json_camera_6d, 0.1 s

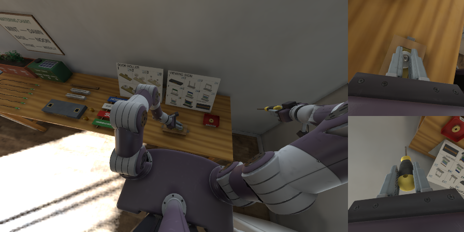R 516 -27 587, 14 -13 98, -90 40 19, 31. L 49 80 900, 70 38 60, -2 86 -51, 17. Base. Camera 880, 0 -52 -86
{"right": {"position": [0.516, -0.027, 0.587], "rotation": [0.417, 0.907, 0.060, -0.897, 0.401, 0.185], "gripper": 0.031}, "left": {"position": [0.049, 0.080, 0.900], "rotation": [0.714, -0.345, -0.609, -0.024, 0.857, -0.514], "gripper": 0.017}, "base": [0.000, 0.000, 0.000]}

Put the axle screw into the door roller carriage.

{"right": {"position": [0.516, -0.028, 0.587], "rotation": [0.417, 0.907, 0.061, -0.897, 0.400, 0.186], "gripper": 0.021}, "left": {"position": [0.049, 0.081, 0.902], "rotation": [0.714, -0.346, -0.609, -0.023, 0.858, -0.514], "gripper": 0.015}, "base": [0.000, 0.000, 0.000]}
